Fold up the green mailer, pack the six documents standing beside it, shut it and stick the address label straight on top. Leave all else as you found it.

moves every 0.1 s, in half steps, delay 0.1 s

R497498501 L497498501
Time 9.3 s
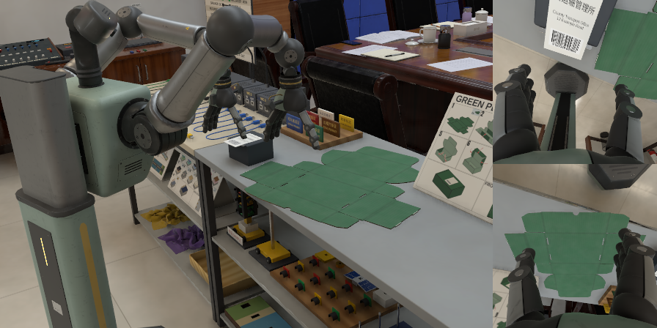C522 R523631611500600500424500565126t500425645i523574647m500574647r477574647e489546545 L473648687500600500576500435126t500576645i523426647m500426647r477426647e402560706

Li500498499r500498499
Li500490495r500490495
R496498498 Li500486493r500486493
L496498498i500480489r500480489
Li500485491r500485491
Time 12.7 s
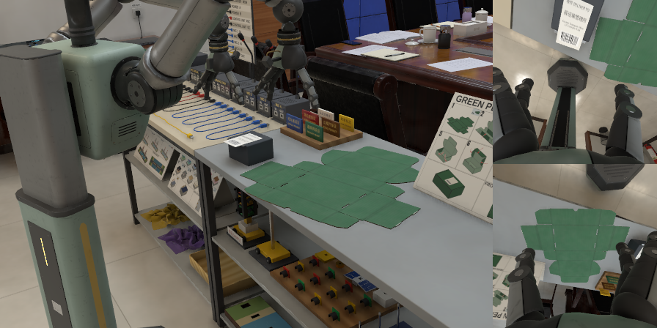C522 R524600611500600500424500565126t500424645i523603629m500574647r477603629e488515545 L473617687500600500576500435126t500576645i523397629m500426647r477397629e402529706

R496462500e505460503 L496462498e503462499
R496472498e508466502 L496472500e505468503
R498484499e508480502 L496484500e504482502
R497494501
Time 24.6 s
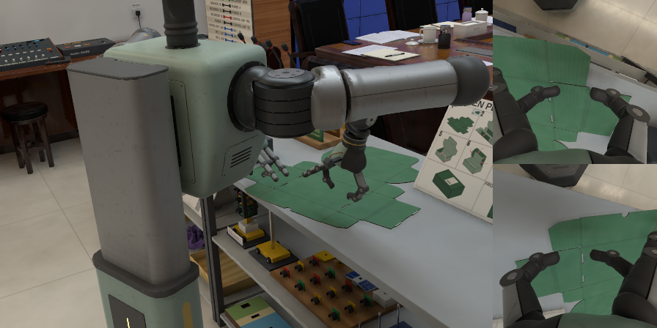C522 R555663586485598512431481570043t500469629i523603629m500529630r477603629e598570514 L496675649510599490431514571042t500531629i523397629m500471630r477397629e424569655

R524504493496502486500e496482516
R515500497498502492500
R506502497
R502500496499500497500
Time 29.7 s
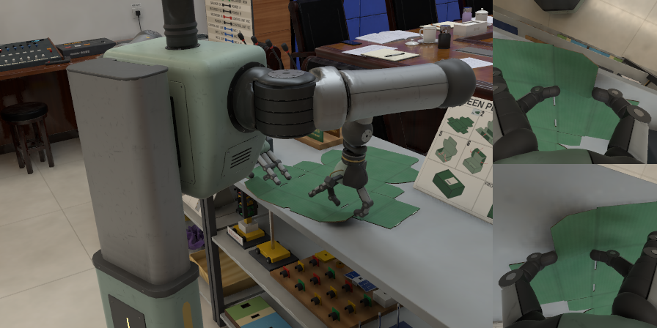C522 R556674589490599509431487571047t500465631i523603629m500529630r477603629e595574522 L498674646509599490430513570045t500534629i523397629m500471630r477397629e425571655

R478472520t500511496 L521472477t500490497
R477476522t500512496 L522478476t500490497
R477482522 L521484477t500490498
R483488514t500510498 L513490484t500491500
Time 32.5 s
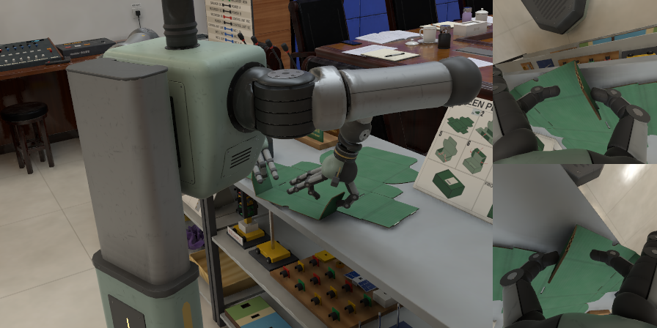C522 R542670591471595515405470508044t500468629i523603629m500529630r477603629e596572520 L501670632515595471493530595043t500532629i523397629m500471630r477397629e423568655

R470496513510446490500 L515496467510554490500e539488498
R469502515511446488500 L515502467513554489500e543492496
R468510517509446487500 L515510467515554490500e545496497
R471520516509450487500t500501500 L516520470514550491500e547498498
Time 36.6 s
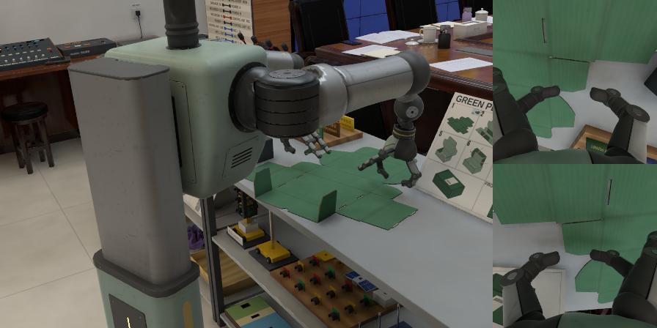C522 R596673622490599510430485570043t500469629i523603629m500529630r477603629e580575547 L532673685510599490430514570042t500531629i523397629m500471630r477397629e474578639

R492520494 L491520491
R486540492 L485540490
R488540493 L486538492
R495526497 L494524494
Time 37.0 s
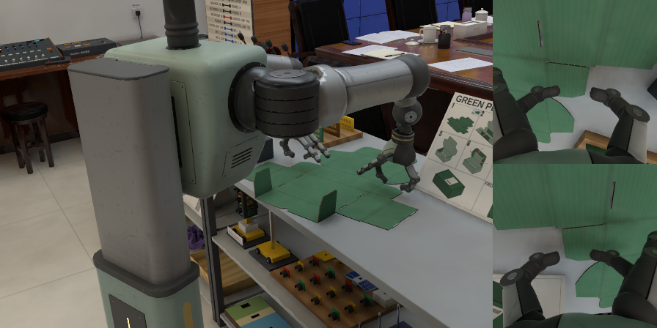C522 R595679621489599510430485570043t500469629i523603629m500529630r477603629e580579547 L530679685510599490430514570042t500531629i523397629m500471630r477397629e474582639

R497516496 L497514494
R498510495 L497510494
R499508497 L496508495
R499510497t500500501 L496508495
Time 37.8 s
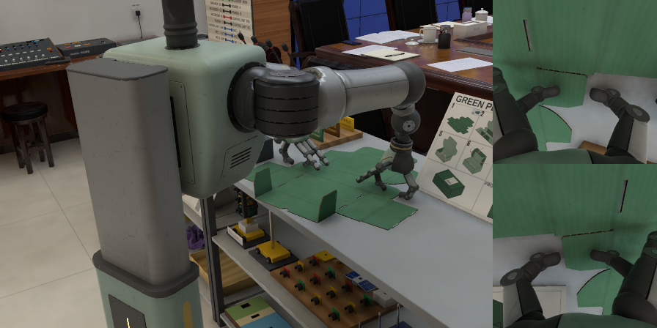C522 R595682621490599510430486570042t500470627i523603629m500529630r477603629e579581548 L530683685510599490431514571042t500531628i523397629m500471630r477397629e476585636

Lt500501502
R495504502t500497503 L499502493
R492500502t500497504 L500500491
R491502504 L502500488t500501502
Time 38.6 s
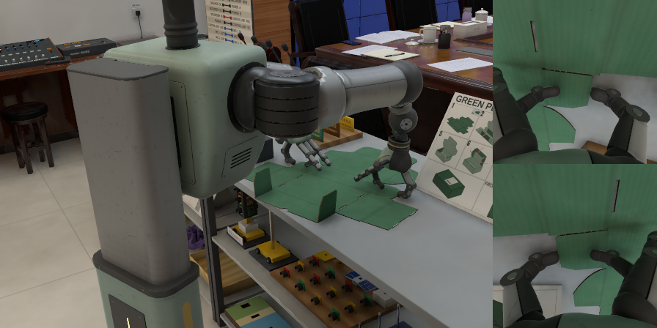C522 R593682623491599510430486571045t500467630i523603629m500529630r477603629e577581550 L532683683509599491431513571043t500532629i523397629m500471630r477397629e476584636

R499498497500500500500t500501501 L497498496500500500500t500499501
L495500497
R499500497t500502500
Rt500502500 Lt500499501
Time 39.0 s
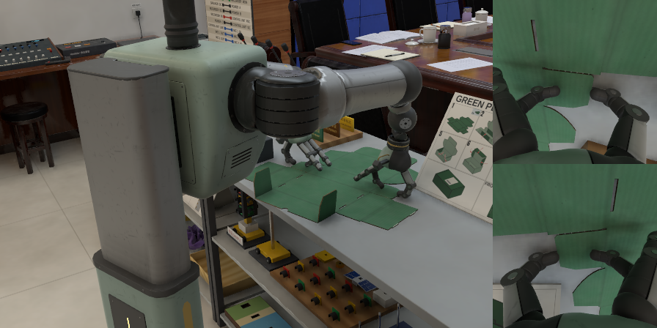C522 R593681623491599509430487571044t500468630i523603629m500529630r477603629e577581550 L532683683509599491431513571042t500531629i523397629m500471630r477397629e476584637

hold
hold
Rt500502499 L497502494498500499500
R492502498 L499504493496500498500t500499500
R489504499502500501500 L501504489496500495500
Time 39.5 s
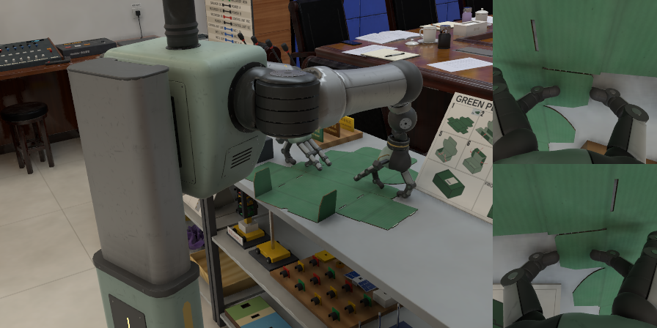C522 R593682623491599510430487571044t500468630i523603629m500529630r477603629e578581550 L532683683509599490430513570042t500531629i523397629m500471630r477397629e477585636

Rt500503498 L502504488
R492504502 L502506488t500499500
R493504501t500504499 L500506487498500499500
R495502497501498503500t500505499 L499506481t500498500
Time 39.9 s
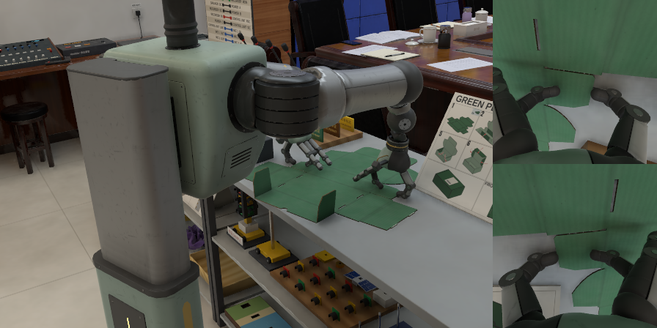C522 R593682622491599510430486570045t500467629i523603629m500529630r477603629e578581549 L532682683510599490430514570044t500533629i523397629m500471630r477397629e476585636

R495502493501496503500 L494508474498498499500t500497500
R498502487502496501500t500505499 L491508466496496498500t500496500
R498502483502494501500t500505500 L490506459496494498500t500495501
R498500483502492501500t500505500 L492506455496494498500
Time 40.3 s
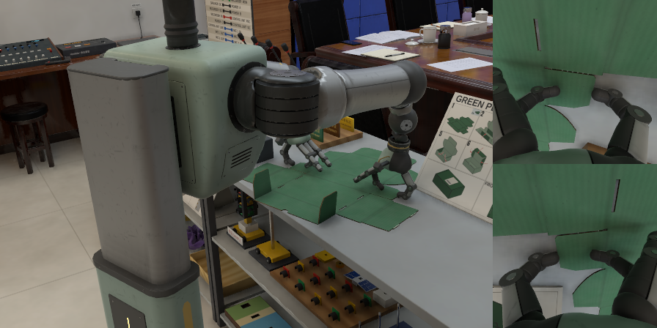C522 R593682620490599510428486568044t500468628i523603629m500529630r477603629e580581547 L531683679510599491428514568044t500534628i523397629m500471630r477397629e469582642

R499500481502492501500 L493506453496494498500t500494501
R500502484502494501500t500505500 L493506453496494498500
R499502486499494502500 L493506458496494498500t500493500
R496502486499494502500 L496506461496494498500t500493500
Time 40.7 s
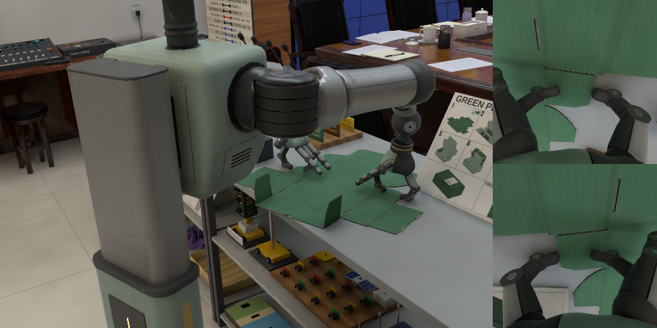C522 R594682616490599509425486565043t500469629i523603629m500529630r477603629e583580544 L529682672511599491425514565044t500533629i523397629m500471630r477397629e460581646

R496502491502496501500 L498506470t500493500
R496502495 L500506475496498498500t500492500
hold
R493502501501498503500
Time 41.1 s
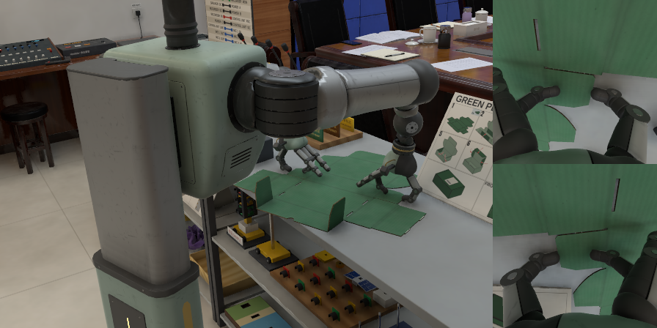C522 R595682615490599509424486564043t500469629i523603629m500529630r477603629e584579542 L528682669511599492424514563043t500532630i523397629m500471630r477397629e458581648

Lt500492499
hold
R492502502
R492498502 L505502487
R492492502t500506499 L505496487t500492499
R491484504t500506499 L507488488
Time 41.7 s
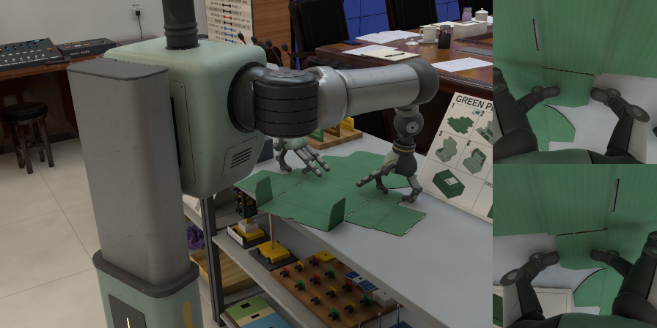C522 R595682615489599509424486564044t500468630i523603629m500529630r477603629e584579542 L528682669511599491424514563043t500532630i523397629m500471630r477397629e457581648

R490478506 L508480489t500492498
R487470507 L512470486
R484466509t500508497 L513466484t500491496
R480466512t500509496 L517466482
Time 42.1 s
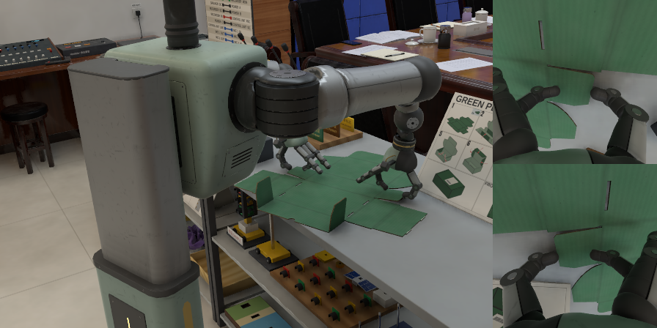C522 R594677615489599509424486564046t500466631i523603629m500529630r477603629e585576541 L528678668511599491424515563043t500532631i523397629m500471630r477397629e456579648

R476470515 L520468479
R474474518t500510496 L524472477498502499500t500491496
R472478519t500510497 L525476475
R472484519 L525482475
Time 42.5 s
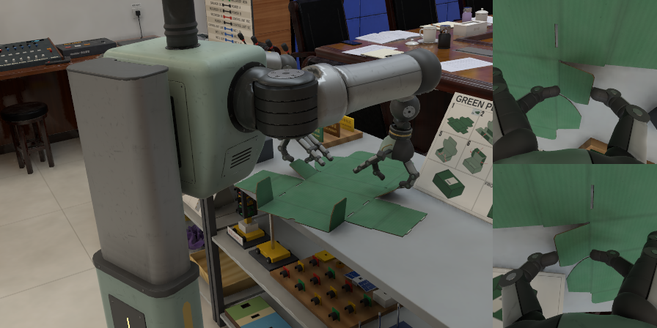C522 R592670617490599509424486564044t500468628i523603629m500529630r477603629e584572542 L531671666511599491424514563042t500531628i523397629m500471630r477397629e458575648

R478490515t500509499 L520490479
R491494504t500506501 L507494490t500494501
R505496491 L492494502t500497502
R521506477t500501503 L478504515t500499503
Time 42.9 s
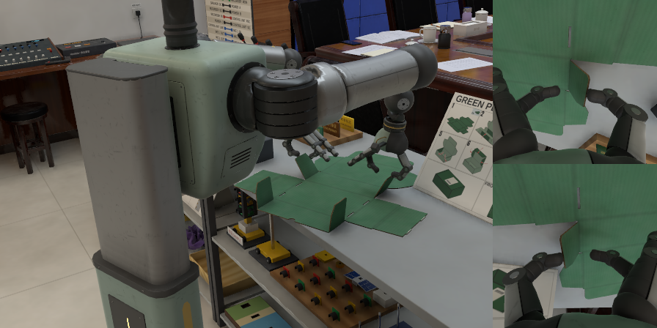C522 R590667619489599509424486563036t500476626i523603629m500529630r477603629e584571543 L533668665511599490424515563035t500524626i523397629m500471630r477397629e458574648

R530516469t500498502 L467516523t500502503
R530534469t500494502 L464534524t500506502
R524548477502500501500t500494501 L472548519499500497500t500506501
R511542488507500508500 L486542509493500492500
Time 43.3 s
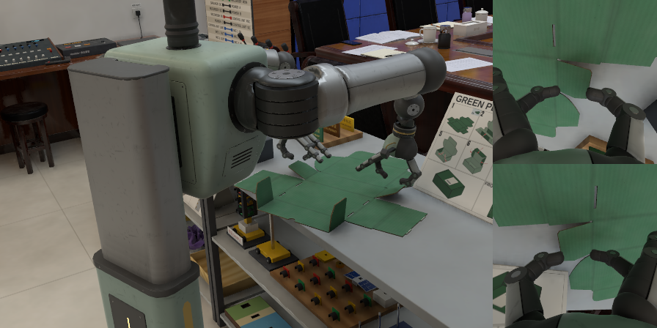C522 R595672614488599509424485563039t500473629i523603629m500529630r477603629e587575539 L527674669512599490424515563038t500527629i523397629m500471630r477397629e454578649

R498528499514500517500t500497500 L501528498486500483500t500503500
R492518502519500519500 L506518492484500480500
R492514502517500518500 L502516492484500480500
R494510499509500512500 L500506496490500485500
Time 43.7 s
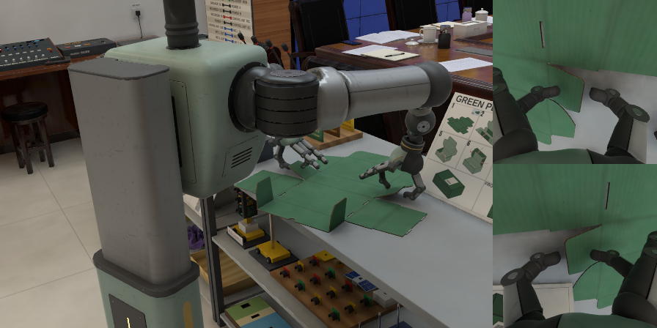C522 R595679614477595519426470561042t500470629i523603629m500529630r477603629e589581533 L527680669523595480427530561042t500531629i523397629m500471630r477397629e449584650

L499502497
R497500501502500501500
hold
R496500500 L502504496
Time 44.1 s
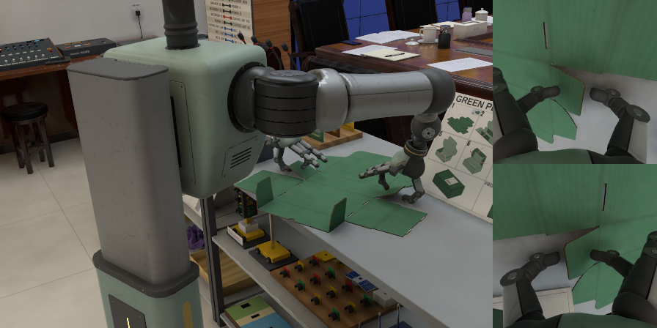C522 R595680614473594522428465560042t500469629i523603629m500529630r477603629e590582533 L528680669527594478428535560042t500531628i523397629m500471630r477397629e448584651

R486500506e495496513 L512504486
R475498514499496497500 L520502475500506500500t500500501
R467490514497480494500 L522494467505522503500t500500501
R467478512498462490500 L519480465509538505500
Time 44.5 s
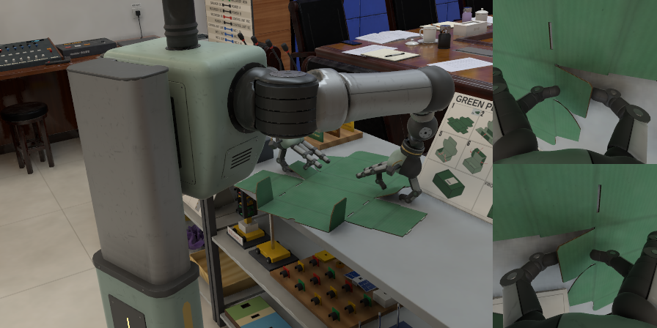C522 R591679617474595519423468556043t500469629i523603629m500529630r477603629e588580536 L531680665524594478432533566042t500531629i523397629m500471630r477397629e452584649

R468464508506452494500 L515466467508548498500
R470460500510448498500 L506460472503550490500
R470462502512446499500 L507462470502554488500e519468494
R468468505513446498500 L510468469504556488500t500499499e528470490
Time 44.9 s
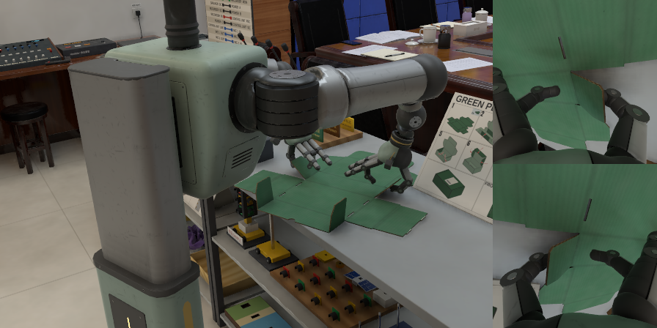C522 R585673618472595515409469525043t500469629i523603629m500529630r477603629e586573539 L534674659520594474458532585043t500532630i523397629m500471630r477397629e456577649

R468480508512446495500 L513480471507554490500e534476487
R468488510511444492500 L515488467510554490500
R467496512509446491500 L517494468512554491500
R467502512510446490500 L517502468512554491500
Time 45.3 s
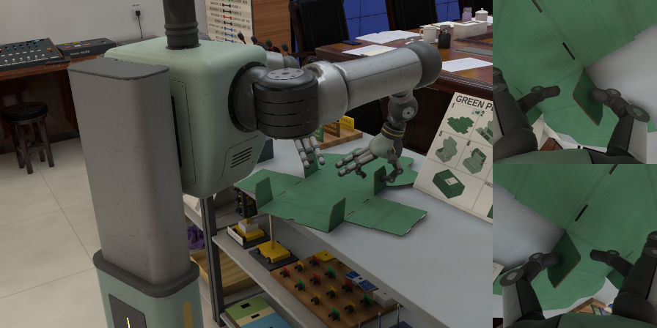C522 R578669620470595511405472483043t500468629i523603629m500529630r477603629e583568544 L537670653516595472499528596043t500532629i523397629m500471630r477397629e461572647

R468510513511448488500 L518510471514554491500
R470520513512450486500 L518520471515552492500t500499500
R470528513510458490500 L520528472513542493500
R475534514508468493500 L519534476508530493500t500499500
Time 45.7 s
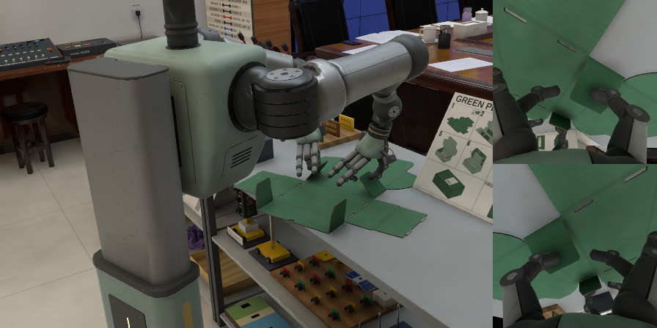C522 R572672623476597508417483447043t500469629i523603629m500529630r477603629e578567550 L541673648511597476538518591042t500531629i523397629m500471630r477397629e468571643

R480538512505478496500 L515536481505520496500t500499500
R485528508502488496500 L509528487504512497500
R495488497500498500500e497506501 L498488495503504499500
R503446486499508502500t500500501 L486446501500494500500
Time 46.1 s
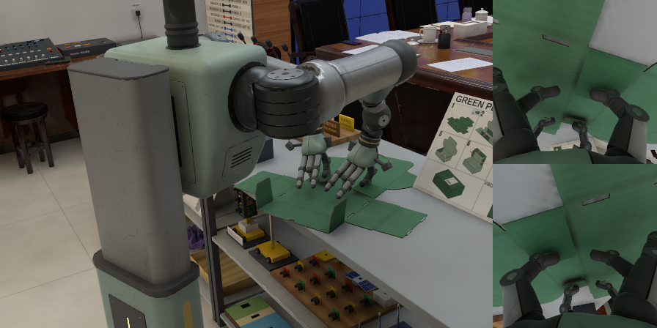C522 R568678626477597507425487435043t500469629i523603629m500529630r477603629e575570553 L544679644511597478551513585041t500530628i523397629m500471630r477397629e471573641

R509426475499516502500 L475426505496484503500
R509430466496522503500 L464430503495476504500t500501500
R511438458495530504500 L457438504495470504500
R512448452493536505500 L450448505494464506500e445472523
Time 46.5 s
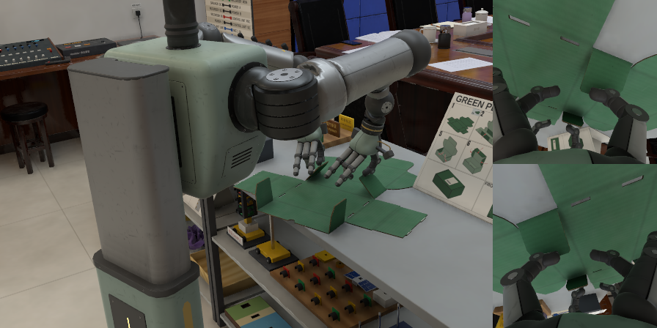C522 R571663619476597509416484449043t500469629i523603629m500529630r477603629e584562542 L537664646513597478535516592042t500531628i523397629m500471630r477397629e460565647

R511462442491544504500t500500499 L441464500494456508500
R509474432491550504500 L430474499493450510500
R508482425490552506500 L424484498493448510500
R512490427488552505500e531504433 L428490500494448511500
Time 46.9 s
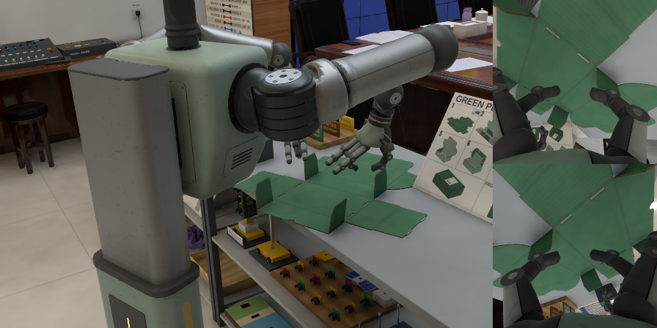C522 R573657605477597511404479483043t500469629i523603629m500529630r477603629e593560527 L523658646515597478500522598042t500531628i523397629m500471630r477397629e443563652

R522500430487554502500e526504439 L427500509496446512500
R531506435488556501500e519506444 L432506520497444510500
R538514441489556499500 L434516530499444511500
R546520448488554498500 L439520538501446512500
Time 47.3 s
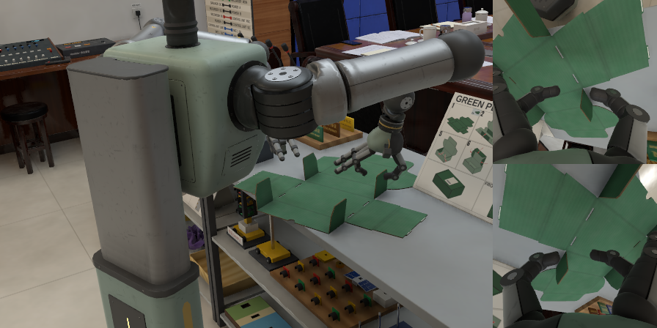C522 R579658593481597512404478520043t500469629i523603629m500529630r477603629e598562513 L510659649516597482463522590042t500531628i523397629m500471630r477397629e428566654

R549522451488552496500 L444520540501448512500
R552528450488550496500 L445528543502450513500e471508503
R545532458490538497500 L452532538502462510500
R538540464495526497500 L458540532502474505500
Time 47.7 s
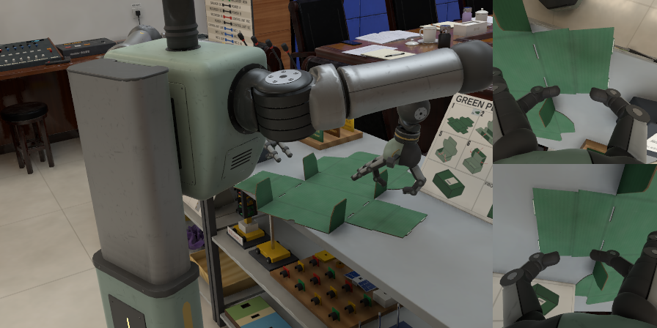C522 R590663583487599510419484556043t500469629i523603629m500529630r477603629e600565506 L498664658513599489431517570042t500531628i523397629m500471630r477397629e420568655

R531548471496514498500 L465550527501486503500
R524548477 L473548520
R513530489 L485530510
R504510493 L494510503502500501500
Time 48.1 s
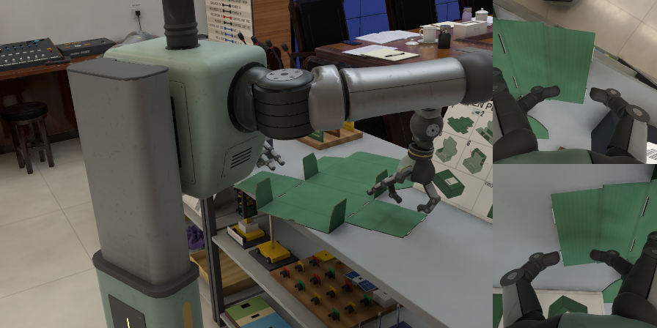C522 R596673577488599509424486564043t500469629i523603629m500529630r477603629e600570504 L491674663512599490424516563042t500531628i523397629m500471630r477397629e418573654

hold
hold
R498498499
hold
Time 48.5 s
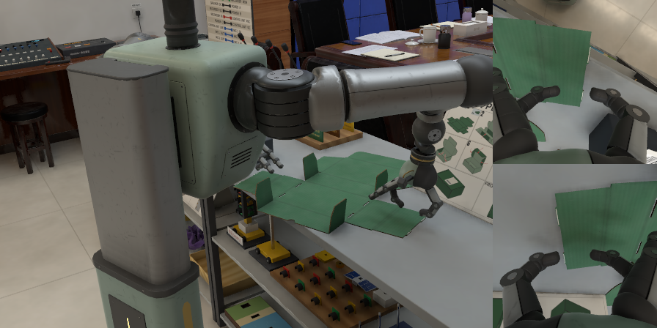C522 R596674577489599509424486563043t500469629i523603629m500529630r477603629e600570504 L491675663511599490424515563042t500531628i523397629m500471630r477397629e418573654

L501498498
L504498500
hold
L500498500
hold
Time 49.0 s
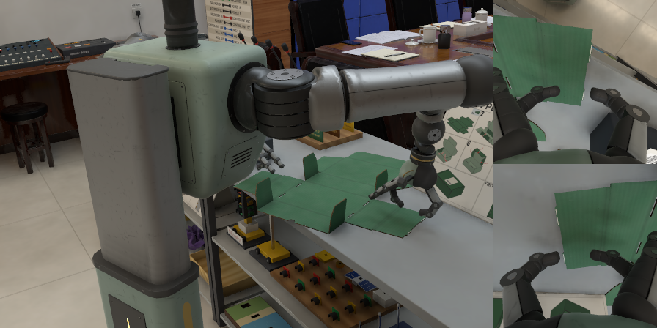C522 R596674577489599509424486563043t500469629i523603629m500529630r477603629e600570504 L492675664511599490424515563042t500531628i523397629m500471630r477397629e419573655

hold
R497522489 L495522493
R496544482 L491544486
R496542486 L494542486
R496526495 L498526492
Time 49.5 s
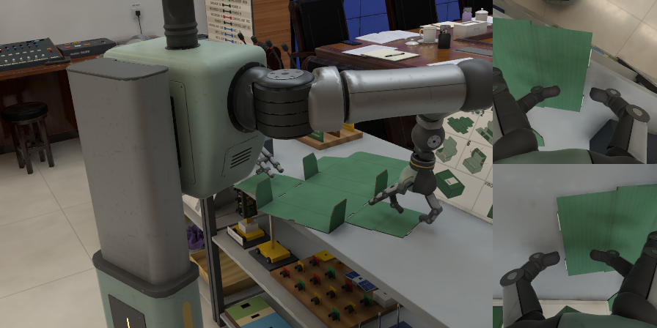C522 R596681575489599509424486563043t500469629i523603629m500529630r477603629e600574503 L491682662511599490424515563042t500531628i523397629m500471630r477397629e419576654

R496510500 L500512496
R496502498
Rt500500501 Lt500501502
hold
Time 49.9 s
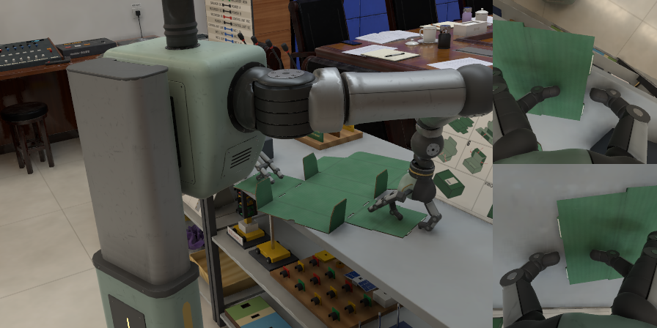C522 R596682575489599509424486563043t500469628i523603629m500529630r477603629e600574504 L491683662511599491424514563042t500531627i523397629m500471630r477397629e420577654

R498500499
R495500502 L503504495
R491500504 L506504492t500501503
R489500508 L508504489
R489500508t500499501 L508504489
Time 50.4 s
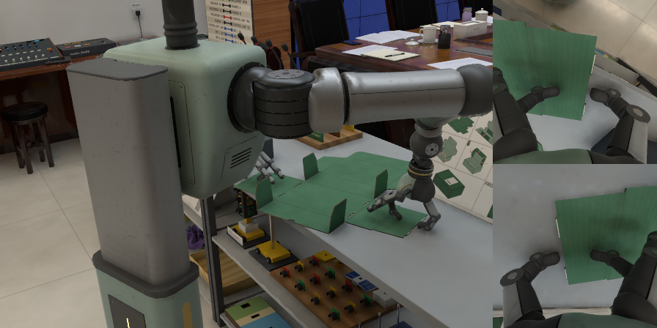C522 R594682576489599509424486563043t500469629i523603629m500529630r477603629e600574504 L492683661511599491424514563042t500532628i523397629m500471630r477397629e421577654

R487502507 L508504489
R488502505 L508504489
R491502504t500500501 L506504489t500499502
R492502502502500501500t500502501
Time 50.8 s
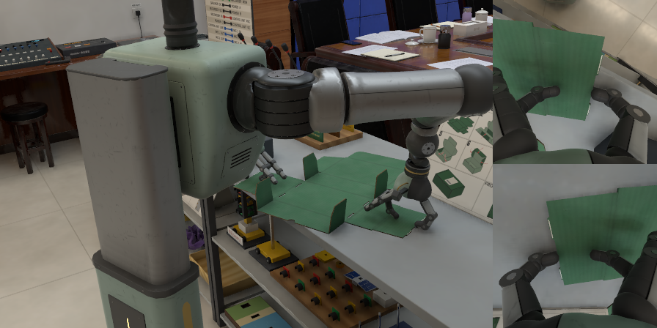C522 R593682577490599509424486563045t500467629i523603629m500529630r477603629e600575506 L493682660510599491424514563045t500534629i523397629m500471630r477397629e422577654

Lt500496502
Rt500504501
Lt500495501
R495504504t500505500 L504508497e509500500
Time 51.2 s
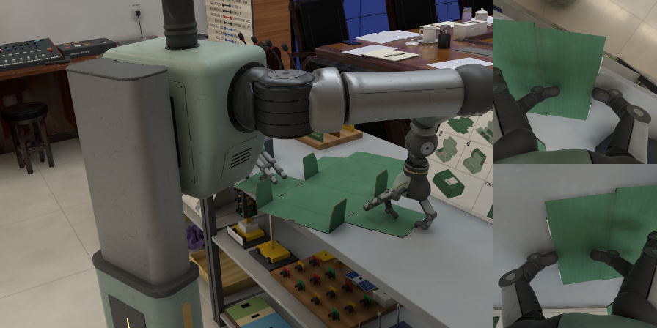C522 R593682577490599509424486564046t500466629i523603629m500529630r477603629e600575505 L493682660510599491424513563045t500534630i523397629m500471630r477397629e422577655

R496504512 L506508501t500494500
R496504516t500506500 L509506505
R497504519 L508506506t500494500
R496500516t500507500e496496512 L507502504
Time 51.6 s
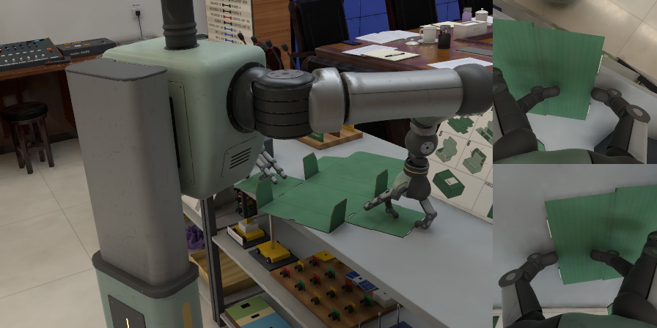C522 R594682578490599509424487564046t500466629i523603629m500529630r477603629e599575507 L494682661510599491424513563044t500533630i523397629m500471630r477397629e423576655

R494494511 L507496499
R491484509t500508499 L507486495t500494500
R487476507t500509498 L507478490
R486468509t500510497 L509468487t500492498
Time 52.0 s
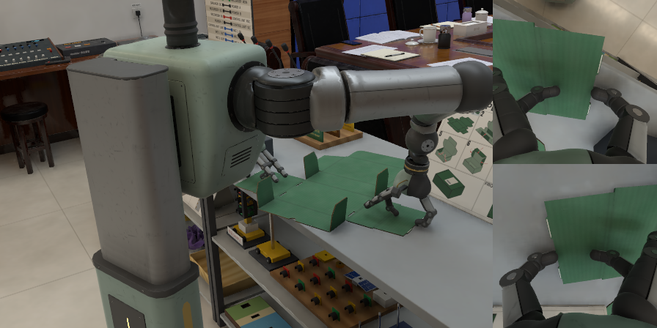C522 R594680579490599509424487564046t500466631i523603629m500529630r477603629e600573507 L494681662510599491424514563045t500534631i523397629m500471630r477397629e422575655

R484464509 L512462486t500491497
R481462515t500511496 L517462482t500490496
R477466517t500511495 L519466481t500489495
R475470521t500512495 L523472478
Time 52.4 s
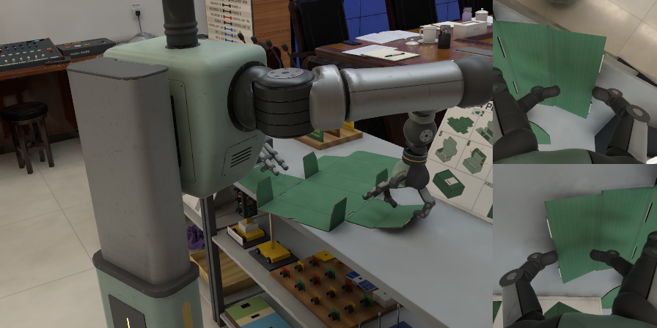C522 R592673580490599509424487564046t500466631i523603629m500529630r477603629e600569507 L495674661511599491424514563046t500536632i523397629m500471630r477397629e422572655

R475476521t500512495 L526476477t500487494
R473482522t500512496 L527480476t500487495
R473488522 L526486477t500487496
R476492519 L523492478
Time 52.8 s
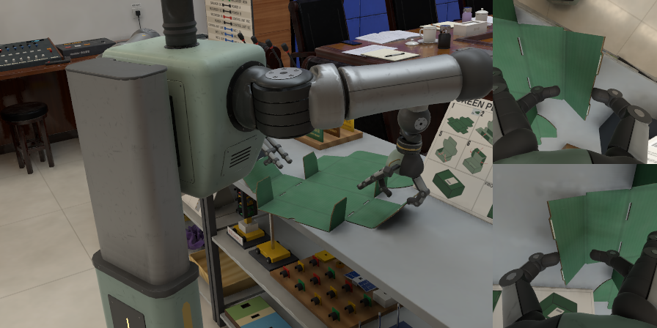C522 R588667583490599509424487564040t500472625i523603629m500529630r477603629e599567509 L499668658511599491424514563041t500530626i523397629m500471630r477397629e425570655

R482494513t500505501 L518494483
R494490503t500502503 L506490494t500496502
R508486493t500499504e502486492 L493486505t500500504
R522486480t500496504 L475486516t500504504
